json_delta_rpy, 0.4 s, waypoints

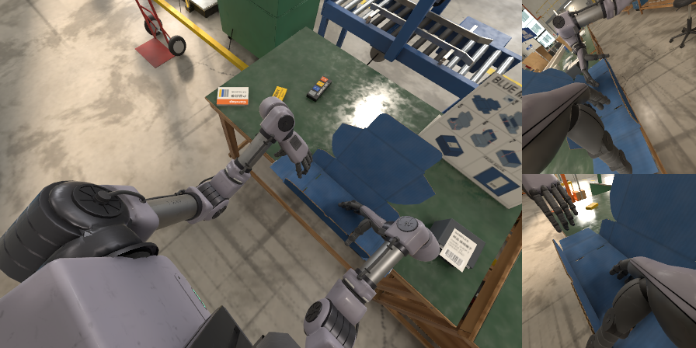R 484 -90 868, -56 32 -76, 74 61 -28, 96, tips 19 -28 116, 27 113 119, 5 117 119, -17 116 117, -41 108 99. L 480 190 923, -1 2 -100, -12 99 2, 96, tips 15 12 123, 26 -106 124, 5 -106 126, -16 -106 122, -40 -102 103. Base. Camera 199 40 1597, 25 26 -93, 73 -68 0

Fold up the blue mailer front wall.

{"right": {"position": {"x": -9.4, "y": 4.3, "z": -12.7}, "rotation": {"roll": 0.7, "pitch": 1.6, "yaw": 0.4}, "thumb": {"thumb_x": -3.9, "thumb_y": 5.5, "thumb_z": 2.1}, "index": {"index_x": 0.1, "index_y": 1.6, "index_z": -1.0}, "middle": {"middle_x": 0.0, "middle_y": 0.2, "middle_z": -0.2}, "ring": {"ring_x": 0.8, "ring_y": -3.3, "ring_z": 1.7}, "little": {"little_x": 0.3, "little_y": 0.1, "little_z": 0.2}}, "left": {"position": {"x": -82.3, "y": 48.4, "z": -18.4}, "rotation": {"roll": 0.1, "pitch": 1.0, "yaw": 4.6}, "thumb": {"thumb_x": 0.1, "thumb_y": -0.6, "thumb_z": 0.3}, "index": {"index_x": 0.2, "index_y": -0.6, "index_z": 0.4}, "middle": {"middle_x": 0.0, "middle_y": 0.3, "middle_z": 0.0}, "ring": {"ring_x": -0.3, "ring_y": 0.1, "ring_z": 0.0}, "little": {"little_x": 0.1, "little_y": 0.0, "little_z": 0.0}}, "base": {"forward": 0.1, "left": 0.1, "turn_left": 0.0}}
